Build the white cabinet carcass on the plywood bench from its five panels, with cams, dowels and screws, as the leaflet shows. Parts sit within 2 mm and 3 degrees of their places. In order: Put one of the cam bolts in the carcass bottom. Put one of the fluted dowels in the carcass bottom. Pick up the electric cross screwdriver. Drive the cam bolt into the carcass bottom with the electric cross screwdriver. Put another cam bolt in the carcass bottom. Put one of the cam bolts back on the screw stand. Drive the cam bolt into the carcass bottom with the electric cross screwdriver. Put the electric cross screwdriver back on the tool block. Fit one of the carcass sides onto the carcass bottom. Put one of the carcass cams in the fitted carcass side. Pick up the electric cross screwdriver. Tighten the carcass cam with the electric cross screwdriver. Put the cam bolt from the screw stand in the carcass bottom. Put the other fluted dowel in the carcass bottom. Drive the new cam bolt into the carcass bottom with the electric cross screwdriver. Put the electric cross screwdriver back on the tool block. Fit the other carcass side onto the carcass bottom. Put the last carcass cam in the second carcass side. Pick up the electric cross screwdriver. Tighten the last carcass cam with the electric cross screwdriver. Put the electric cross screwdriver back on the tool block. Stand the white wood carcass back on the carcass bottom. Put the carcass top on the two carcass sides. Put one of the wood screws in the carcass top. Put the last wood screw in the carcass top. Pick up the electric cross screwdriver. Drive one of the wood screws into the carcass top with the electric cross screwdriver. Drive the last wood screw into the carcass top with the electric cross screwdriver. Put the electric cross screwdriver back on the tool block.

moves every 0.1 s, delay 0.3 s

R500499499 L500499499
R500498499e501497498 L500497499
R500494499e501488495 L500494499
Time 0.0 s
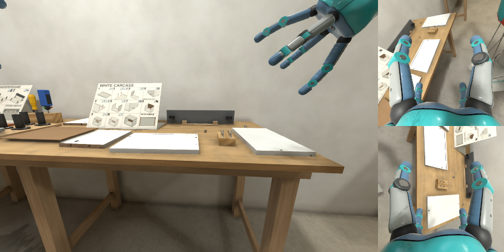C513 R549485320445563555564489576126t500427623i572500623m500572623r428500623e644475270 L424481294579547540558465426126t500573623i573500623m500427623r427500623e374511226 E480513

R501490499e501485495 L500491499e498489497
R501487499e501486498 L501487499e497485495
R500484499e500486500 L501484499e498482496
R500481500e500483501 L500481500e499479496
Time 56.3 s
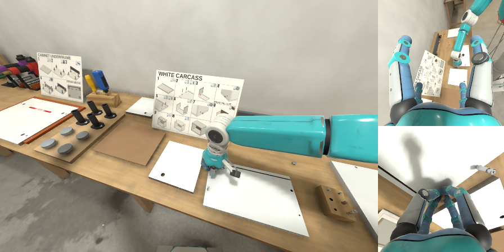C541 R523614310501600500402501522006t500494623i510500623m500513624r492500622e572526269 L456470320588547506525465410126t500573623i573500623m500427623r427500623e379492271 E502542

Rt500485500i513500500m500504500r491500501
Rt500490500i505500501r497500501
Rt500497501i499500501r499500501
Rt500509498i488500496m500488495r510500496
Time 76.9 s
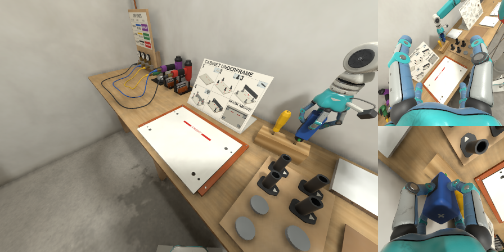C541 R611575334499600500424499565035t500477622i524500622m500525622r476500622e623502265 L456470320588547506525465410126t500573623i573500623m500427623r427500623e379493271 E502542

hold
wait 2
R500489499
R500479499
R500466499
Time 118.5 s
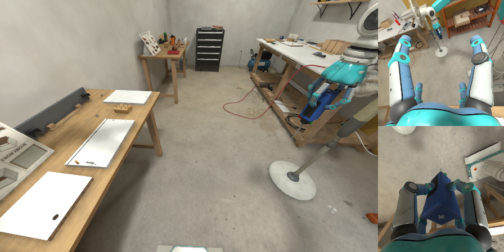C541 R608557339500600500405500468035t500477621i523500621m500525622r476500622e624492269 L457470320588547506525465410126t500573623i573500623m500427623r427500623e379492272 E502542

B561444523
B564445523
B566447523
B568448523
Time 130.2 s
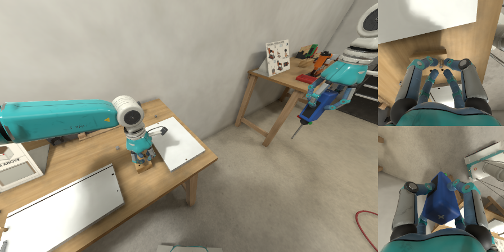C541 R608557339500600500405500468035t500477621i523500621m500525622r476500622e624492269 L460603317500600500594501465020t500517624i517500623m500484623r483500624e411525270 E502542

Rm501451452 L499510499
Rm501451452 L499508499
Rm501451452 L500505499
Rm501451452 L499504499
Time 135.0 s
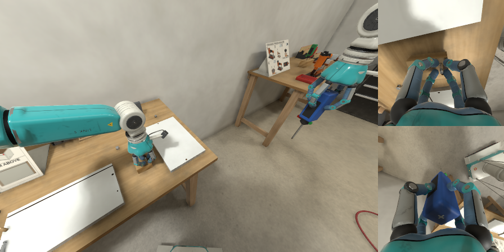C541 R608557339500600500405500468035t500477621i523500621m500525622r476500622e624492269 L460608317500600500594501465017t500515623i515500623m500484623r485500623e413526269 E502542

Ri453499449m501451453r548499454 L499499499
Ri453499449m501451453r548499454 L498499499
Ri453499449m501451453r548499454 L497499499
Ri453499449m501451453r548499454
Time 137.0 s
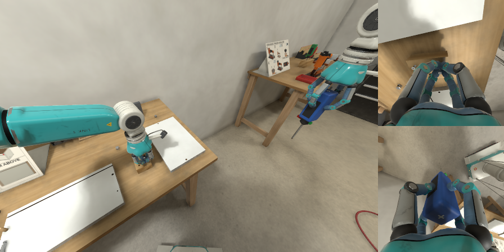C541 R608557339500600500405500468035t500477621i523500621m500525622r476500622e624492269 L459608318500600500594501465002t500507623i507500624m500491623r492500623e412526269 E502542

Ri453499449m501451453r548499454
Ri453499449m501451453r548499454
Ri453499449m501451453r548499454 Lt500493496i488500493m500511494r511500494
Ri453499449m501451453r548499454 L500495499m500512494
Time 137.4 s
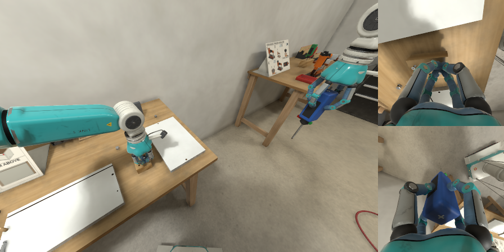C541 R608557339500600500405500468035t500477621i523500621m500525622r476500622e624492269 L459608318500600500594501465002t500507623i507500623m500491623r492500623e412526269 E502542

Ri453499449m501451453r548499454 L500486499r512500494
Ri453499449m501451453r548499454 L500474499
Ri453499449m501451453r548499454 L500461499e485491503
Ri453499449m501451453r548499454 L496457495
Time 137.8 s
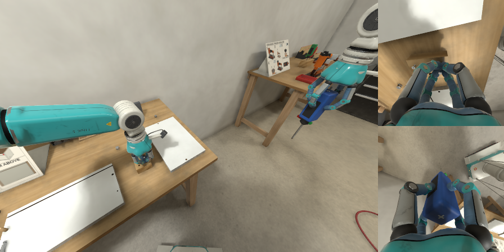C541 R608557339500600500405500468035t500477621i523500621m500525622r476500622e624492269 L459606317500600500593501465001t500507623i507500623m500491623r492500623e412525269 E502542

Ri453499449m501451453r548499454 L488465488
Ri453499449m501451453r548499454 L478477479499500500500
Ri453499449m501451453r548499454 L469490470
Ri453499449m501451453r548499454 L463499465
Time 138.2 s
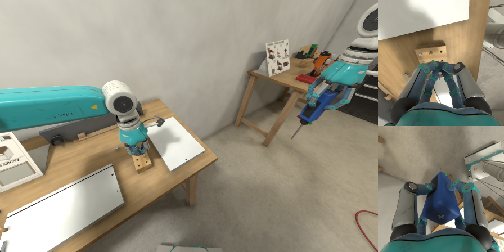C541 R608557339500600500405500468035t500477621i523500621m500525622r476500622e624492269 L458591316500600501593501464001t500507623i507500623m500492623r492500623e405522270 E502542

Ri453499449m501451453r548499454 L461502464
Ri453499449m501451453r548499454 L461502464
Ri453499449m501451453r548499454 L461501464e465491465
Ri453499449m502451453r548499454 L461501463
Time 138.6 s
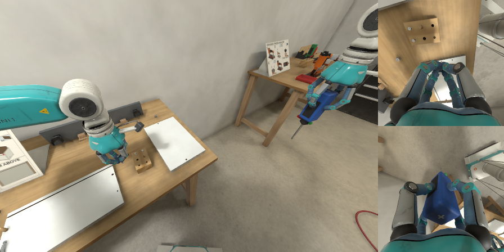C541 R608557339500600500405500468035t500477621i523500621m500525622r476500622e624492269 L444588303499600500593501464001t500507623i507500623m500492623r492500623e389519262 E502542

Ri453499449m502451453r548499454 L461502463
Ri453499449m502451453r548499454 L461502463
Rm502451453r548499454 L461502464
Rm502451453r548499454 L460502464499500499500
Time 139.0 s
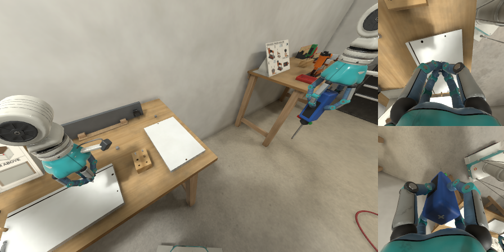C541 R608557339500600500405500468035t500477621i523500621m500525622r476500622e624492269 L427589288499600501593501464001t500507623i507500623m500492623r492500623e374515247 E502542

Rm502451453r548499454 L460501464
Rm502451453r548499454 L460501463
Rm502451453r548499454 L461502463
Rm502451453r548499454 L461502464
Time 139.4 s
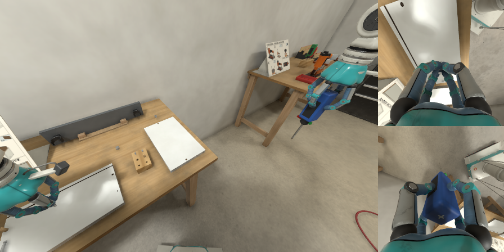C541 R608557339500600500405500468035t500477621i523500621m500525622r476500622e624492269 L410590272500600500593500464001t500507623i507500623m500492623r492500623e362504232 E502542

Rm502451453r548499454 L461502464
Ri453499448m502451453r548499454 L464505467
Ri453499448m502451453r548499454 L471513473
Ri453499448m502451453r548499454 L480518481
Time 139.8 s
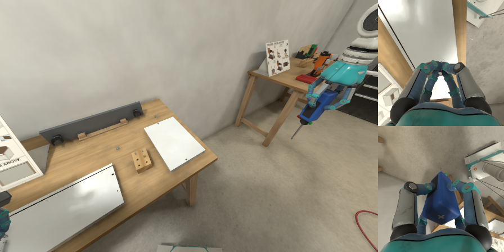C541 R608557339500600500405500468035t500477621i523500621m500525622r476500622e624492269 L393592257500600500593500464001t500507623i507500623m500492623r492500623e355490221 E502542

Rm502451453r548499454 L490519490
Rm502451453r548499454 L497515497
Ri453499448m502451453r548499454 L499507499t500493497i487500493m500513493r512500493
Ri453499448m502451453r548499454 L500501499
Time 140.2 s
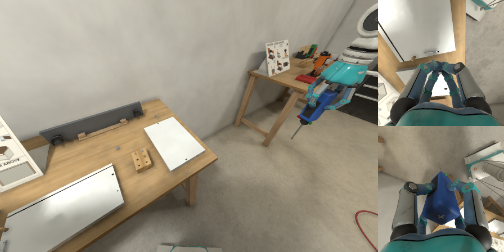C541 R608557339500600500405500468035t500477621i523500621m500525622r476500622e624492269 L382598247500600500593500464001t500507623i507500623m500492623r492500623e354485215 E502542

Ri453499448m502451453r548499454 L500499499
Ri453499448m502451453r548499454
Ri453499448m502451453r548499454 L501500501501500502500
Ri453499448m502451453r548499454 L503503503502500504500
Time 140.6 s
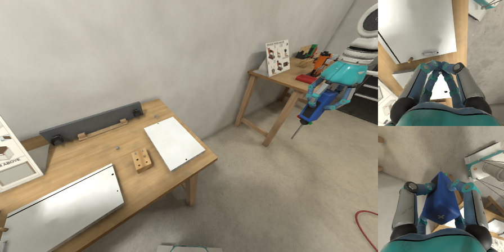C541 R608557339500600500405500468035t500477621i523500621m500525622r476500622e624492269 L382601246500600500593500464001t500507623i507500624m500492623r492500623e354488215 E502542

Ri453499448m502451453r548499454 L504507504502500505500
Ri453499448m502451453r548499454 L505509505503500506500
Ri453499448m502451453r548499454 L503509505503500505500
Ri453499448m502451453r548499454 L501508502
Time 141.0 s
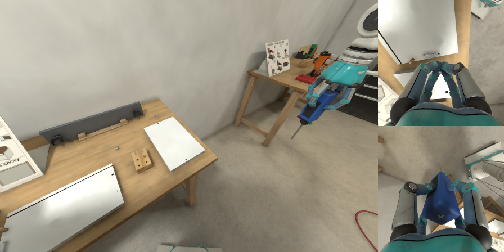C541 R608557339500600500405500468035t500477621i523500621m500525622r476500622e624492269 L383602247496600501593504464001t500507623i507500624m500492623r492500623e355490214 E502542

Ri453499448m502451453r548499454 L500505500501500501500
Ri453499448m502451453r548499454
Ri453499448m502451453r548499454
Ri453499448m502451453r548499454
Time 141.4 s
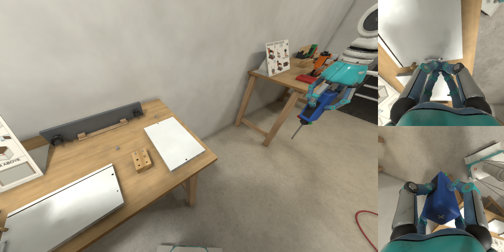C541 R608557339500600500405500468035t500477621i523500621m500525622r476500622e624492269 L383607249491599504593510465001t500507623i507500624m500492623r492500623e357496213 E502542

Ri453499448m502451453r548499454
Rt500538471i453499448m502451453r548499454 L501500499
Ri453499448m502451453r548499454 L502502497
Ri453499448m502451453r548499454 L502503496
Ri453499448m502451453r548499454 L501503496
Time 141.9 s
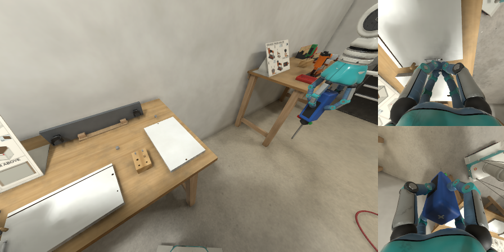C541 R608557339500600500405500468035t500477621i523500621m500525622r476500622e624492269 L384607249490599504593511465001t500507623i507500624m500492623r492500623e357497213 E502542

Ri453499448m502451453r548499454 L500504498
Ri453499448m502451453r548499454 L500504499
Ri453499448m502451453r548499454 L500503500
Ri453499448m502451453r548499454
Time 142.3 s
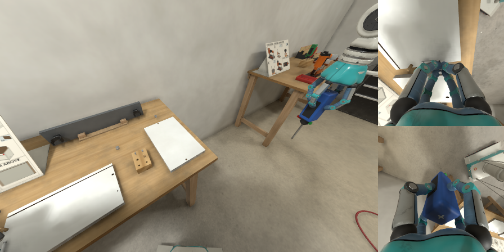C541 R608557339500600500405500468035t500477621i523500621m500525622r476500622e624492269 L384609248490599504593511465001t500507623i507500624m500492623r492500623e358499212 E502542

Ri453499448m502451453r548499454 L500500499
Ri453499448m502451453r548499454
Ri453499448m502451453r548499454
Ri453499448m502451453r548499454 L499499499
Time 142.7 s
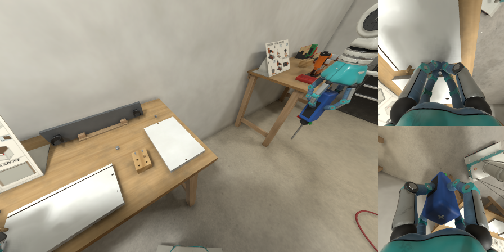C541 R608557339500600500405500468035t500477621i523500621m500525622r476500622e624492269 L384610248490599504593511465001t500507623i507500624m500492623r493500623e358500212 E502542

Ri453499448m502451453r548499454 L499497500
Ri453499448m502451453r548499454 L498496501
Ri453499448m502451453r548499454 L497496502
Ri453499448m502451453r548499454 L498498502
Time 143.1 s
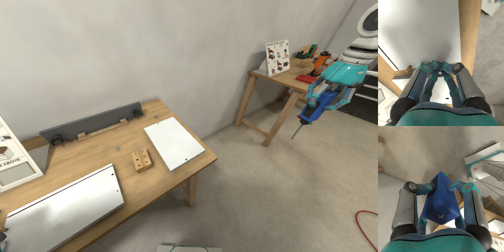C541 R608557339500600500405500468035t500477621i523500621m500525622r476500622e624492269 L384610248490599504593511465001t500507623i507500624m500492623r493500623e358500212 E502542

Ri453499448m502451453r548499454 L499501501
Ri453499448m502451453r548499454 L500504500
Ri453499448m502451453r548499454 L500504499
Ri453499448m502451453r548499454 L499503499
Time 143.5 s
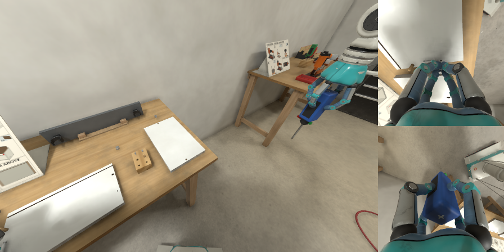C541 R608557339500600500405500468035t500477621i523500621m500525622r476500622e624492269 L383609249490599505593511465001t500507623i507500624m500492623r493500623e357499213 E502542

Ri453499448m502451453r548499454
Ri453499448m502451453r548499454 L500500499
Ri453499448m502451453r548499454
Ri453499448m502451453r548499454
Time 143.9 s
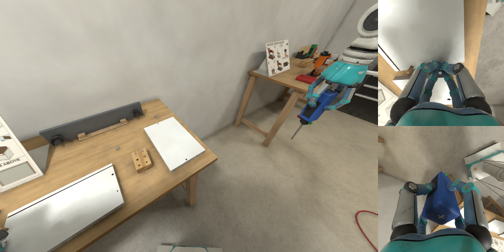C541 R608557339500600500405500468035t500477621i523500621m500525622r476500622e624492269 L383611249490599505593511465001t500507623i507500624m500492623r493500623e358500213 E502542

Ri453499448m502451453r548499454 L500500498500509500500
Ri453499448m502451453r548499454 L499501498499527500500
Ri453499448m502451453r548499454 L498501498498539499500
Ri453499448m502451453r548499454 L497501499497539497500
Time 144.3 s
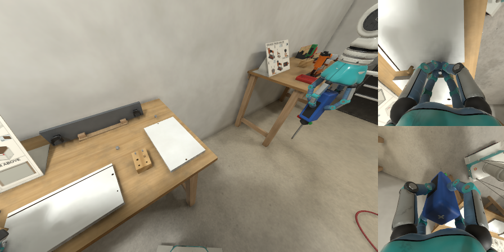C541 R608557339500600500405500468035t500477621i523500621m500525622r476500622e624492269 L383610249490599505592511464001t500507623i507500624m500492623r493500623e358500213 E502542

Ri453499448m502451453r548499454 L498501499497536498500
Ri453499448m502451453r548499454 L500501498499535504500
Ri453499448m502451453r548499454 L500501497503535505500
Ri453499448m502451453r548499454 L499501496506535500500
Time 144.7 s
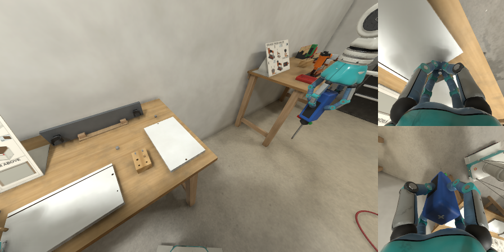C541 R608557339500600500405500468035t500477621i523500621m500525622r476500622e624492269 L383611249495600506562508422001t500507623i507500624m500492623r493500623e357497217 E502542

Ri453499448m502451453r548499454 L497501496504536496500e498493499
Ri453499448m502451453r548499454 L496501498498536494500e498491509
Ri453499448m502451453r548499454 L496500500496536496500e499491518
Ri453499448m502451453r548499454 L498500501498537501500e500494517
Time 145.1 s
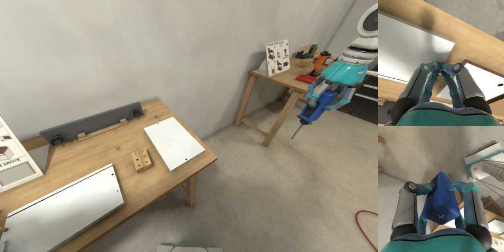C541 R608557339500600500405500468035t500477621i523500621m500525622r476500622e624492269 L383611248497599514514514402001t500506623i507500624m500491624r492500623e356495219 E502542

Ri453499448m502451453r548499454 L499500500500530504500
Ri453499448m502451453r548499454 L500500499500516503500i487500492m501514492r510500495
Ri453499448m502451453r548499454
Ri453499448m502451453r548499454
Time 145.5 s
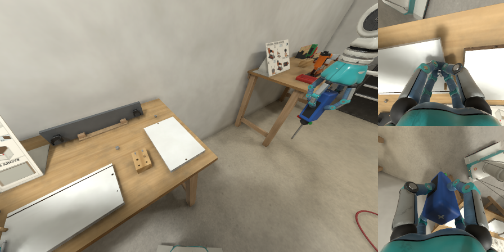C541 R608557339500600500405500468035t500477621i523500621m500525622r476500622e624492269 L382611249505599509463511408001t500505623i507500624m500490624r494500622e356491224 E502542

Ri453499448m502451453r548499454
Ri453499448m502451453r548499454 L499499499
Ri453499448m502451453r548499454 L499498499t500495497i487499492m501515491r510499495
Ri453499448m502451453r548499454 L500497499t500496497i488499493m501513492r508499495
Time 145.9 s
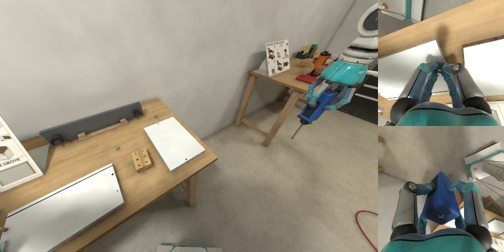C541 R608557339500600500405500468035t500477621i523500621m500525622r476500622e624492269 L382611248504599509455510411001t500505623i507500624m500490624r493500623e356491225 E502542

Ri453499448m502451453r548499454 Li488498493m501514492r508498495
Ri453499448m502451454r548499454 Li488498493m501514492r508498495
Ri453499448m502451454r548499454 Li487498492m501516491r510498495
Ri453499448m502451454r548499454 Li487498492m501516491r509498495
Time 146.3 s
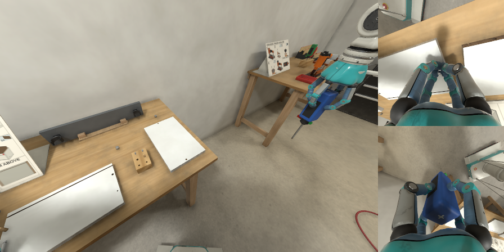C541 R608557339500600500405500468035t500477621i523500621m500525622r476500622e624492269 L383610248504600509455510411002t500505622i507500624m500490624r493500623e356491225 E502542

Ri453499448m502451453r548499454 Li486498492m501516491r509498495
Ri453499448m502451453r548499454 Li486498492m501516491r509498495
Ri453499448m502451453r548499454 Li487498492m501516491r509498495
Ri453499448m502451454r548499454 Li486498492m501516491r509497495
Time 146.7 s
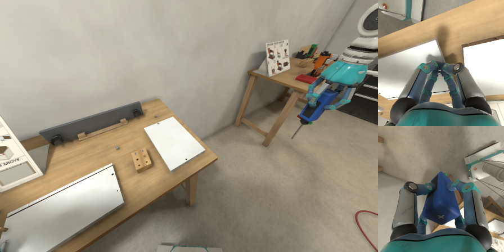C541 R608557339500600500405500468035t500477621i523500621m500525622r476500622e624492269 L383610248504600509455510411002t500505622i507500623m500490624r493500623e356491225 E502542

Ri453499448m502451454r548499454 Li486497491m501516490r509497495
Ri453499448m502451454r548499454 Lt500496498i486497491m501516490r509497495
Ri453499448m502451453r548499454 Li486497492m501516490r509497495
Ri453499448m502451453r548499454 Lt500498499i492498496m501509495r505498497
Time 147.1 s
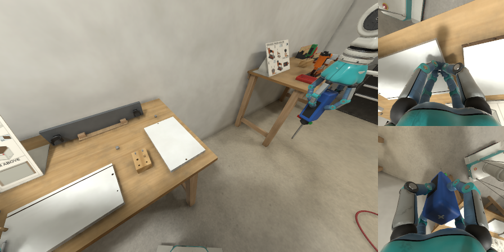C541 R608557339500600500405500468035t500477621i523500621m500525622r476500622e624492269 L383610248504600509455510411002t500505622i507500624m500490624r493500623e356491225 E502542

Ri453499448m502451454r548499454 Lt500499500i499500500m500501500r501500500
Ri453499448m502451454r548499454 Lt500501500i501500500m500499500r499500500
Ri453499448m502451454r548499454 Lt500503500i502500500m500498500r497500500
Ri453499448m502451454r548499454 Lt500504499i503500499m500497499r496500499
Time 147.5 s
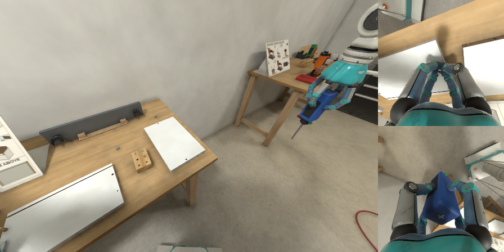C541 R608557339500600500405500468035t500477621i523500621m500525622r476500622e624492269 L383610248504600509455510411002t500505622i507500624m500490624r493500623e356491225 E502542

Ri453499448m502451454r548499455 Lt500508500i508500499m500493499r493500500
Ri453499448m502451454r548499455 Lt500511500i511500499m500491499r490500500
Ri453499448m502451454r548499454 Lt500509501i509500500m500494500
Ri453499448m502451454r548499454
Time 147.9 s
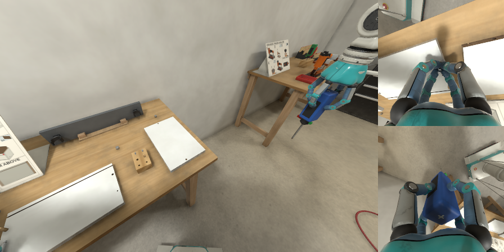C541 R608557339500600500405500468035t500477621i523500621m500525622r476500622e624492269 L382610248504600509455510411008t500509622i510500624m500487624r490500623e356491225 E502542

Ri453499448m502451454r548499454
Ri453499448m502451454r548499454 Lt500501500
Ri453499448m502451454r548499454 Lt500501500
Ri453499448m502451454r548499454
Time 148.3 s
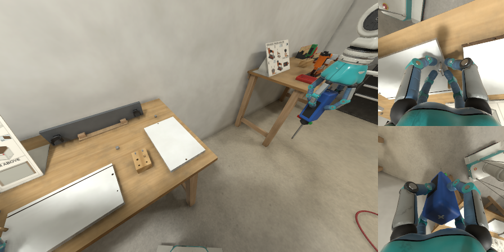C541 R608557339500600500405500468035t500477621i523500621m500525622r476500622e624492269 L382610248504600509455510411025t500519623i519500623m500480623r481500623e356491225 E502542

Ri453499448m502451454r548499454
Ri453499448m502451454r548499454
Ri453499448m502451454r548499454 L500495500
Ri453499448m502451454r548499454 L500487500500499500500
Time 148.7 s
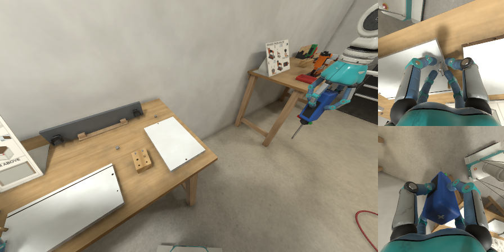C541 R608557339500600500405500468035t500477621i523500621m500525622r476500622e624492269 L382610248504600509455510411026t500520623i520500623m500480623r481500623e356491225 E502542

Ri453499448m502451454r548499454 L499481500500494499500
Ri453499448m502451454r548499454 L499478500499485499500
Ri453499448m502451454r548499454 L499481501498474499500
Ri453499448m502451454r548499454 L499489502498465498500
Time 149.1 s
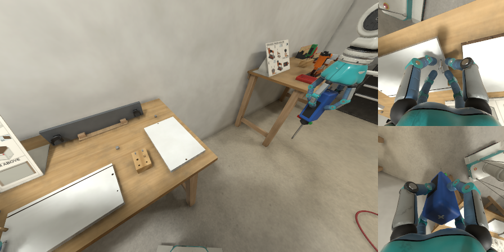C541 R608557339500600500405500468035t500477621i523500621m500525622r476500622e624492269 L383607249504600509457510410026t500520623i520500623m500480623r481500623e355489225 E502542

Ri453499448m502451454r548499454 L499494503498459498500
Ri453499448m502451454r548499454 L499496503498457498500
Ri453499448m502451454r548499454 L499497503498457498500
Ri453499448m502451454r548499454 L499498503497457498500
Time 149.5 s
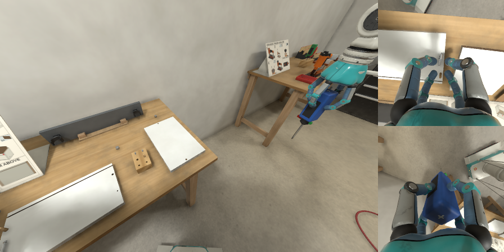C541 R608557339500600500405500468035t500477621i523500621m500525622r476500622e624492269 L382601249503600508498508400026t500520623i520500623m500480623r481500623e354483223 E502542

Ri453499448m502451454r548499454 L498498503497457498500
Ri453499448m502451454r548499454 L498497503498457499500
Ri453499448m502451454r548499454 L499497503498457499500
Ri453499448m502451454r548499454 L499498503498457499500
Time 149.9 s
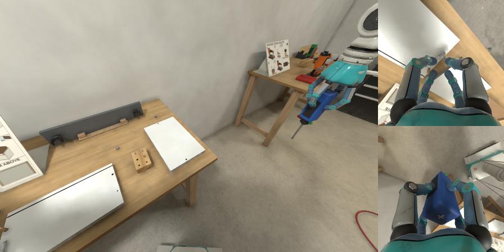C541 R608557339500600500405500468035t500477621i523500621m500525622r476500622e624492269 L382600251503600505559503419026t500520623i520500623m500480623r481500623e354484220 E502542

Ri453499448m502451454r548499454 L498498503498457500500
Ri453499448m502451454r548499454 L499497503499457501500
Ri453499448m502451454r548499454 L499497503499458501500e501505496
Ri453499448m502451454r548499454 L499497503499459500500
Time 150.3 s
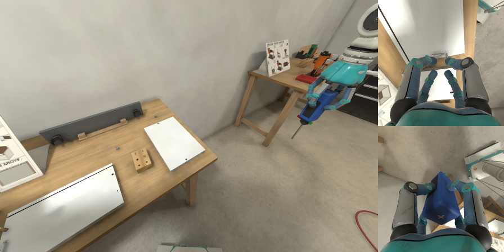C541 R608557339500600500405500468035t500477621i523500621m500525622r476500622e624492269 L381599253502600503596499472026t500520623i520500623m500480623r481500623e354486217 E502542

Ri453499448m502451454r548499454 L499498504499463500500
Ri453499448m502451454r548499454 L499498501499473500500
Ri453499448m502451454r548499454 L499498500499483500500
Ri453499448m502451454r548499454 L500499500500492500500
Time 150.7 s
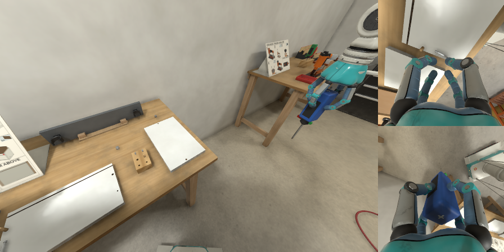C541 R608557339500600500405500468035t500477621i523500621m500525622r476500622e624492269 L380598254500600501594499534026t500520623i520500623m500480623r481500623e354488215 E502542

Ri453499448m502451454r548499454
Ri453499448m502451454r548499454
Ri453499448m502451454r548499454
Ri453499448m502451454r548499454 Lt500502501i503500501m500498501r497500501
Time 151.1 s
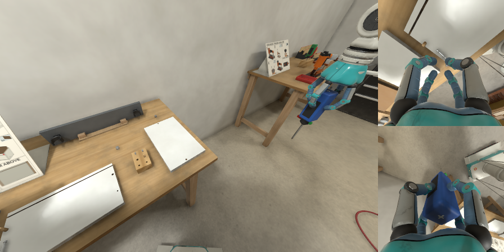C541 R608557339500600500405500468035t500477621i523500621m500525622r476500622e624492269 L380598255500600500584500554026t500520623i520500623m500480623r481500623e355489214 E502542

Ri453499448m502451454r548499454 Lt500514504i516500504m500487504r484500505
Ri453499448m502451454r548499454 Lt500532505i549500501m500468504r454500502
Ri453499448m502451454r548499454 Lt500545500i566500489m500455500r437500491
Ri453499448m502451454r548499454 Lt500539496i554500485m500459496r445500486
Ri453499448m502451454r548499454 Li535500483r467500487
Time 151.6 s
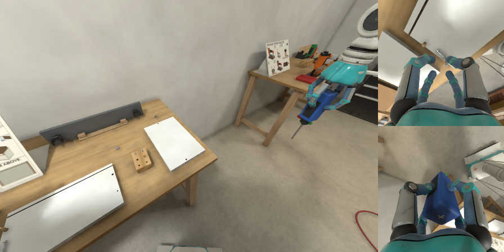C541 R608557339500600500405500468035t500477621i523500621m500525622r476500622e624492269 L380598255500600500585500553040t500527626i528500626m500474626r472500626e355490214 E502542

Ri453499448m502451454r548499454 Lr486500492
Ri453499448m502451454r548499454 Li509500493r491500493
Ri453499448m502451454r548499454 Lr496500497
Ri453499448m502451454r548499454 Lt500491500m500507500r493500494
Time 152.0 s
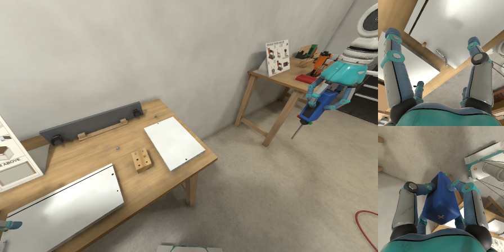C541 R608557339500600500405500468035t500477621i523500621m500525622r476500622e624492269 L380598255500600500585500553126t500571624i590500613m500430624r412500615e355490214 E502542

Ri453499448m502451454r548499454 Lt500487500m500512500
Ri453499448m502451454r548499454 Lm500511500
Ri453499448m502451454r548499454 Lt500492499m500510499
Ri453499448m502451454r548499454 Lt500494500m500510500
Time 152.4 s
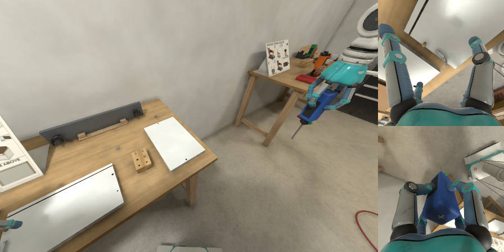C541 R608557339500600500405500468035t500477621i523500621m500525622r476500622e624492269 L380598255500600500585500553122t500567624i593500611m500432624r407500612e355490214 E502542

Ri453499448m502451454r548499454 Lt500495500m500511500
Ri453499448m502451454r548499454 Lt500495500m500512500
Ri453499448m502451454r548499454 Lt500494500m500511499
Ri453499448m502451454r548499454 Lt500493500m500511495
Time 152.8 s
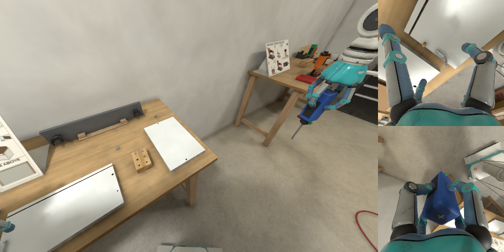C541 R608557339500600500405500468035t500477621i523500621m500525622r476500622e624492269 L380598255500600500585500553097t500556623i593500611m500445623r406500610e355490214 E502542

Ri453499448m502451454r548499454 Lt500492500m500512491
Ri453499448m502451454r548499454 Lt500492499m500513489
Ri453499448m502451454r548499454 Lt500492497m500512492
Ri453499448m502451454r548499454 Lt500491494m500511496
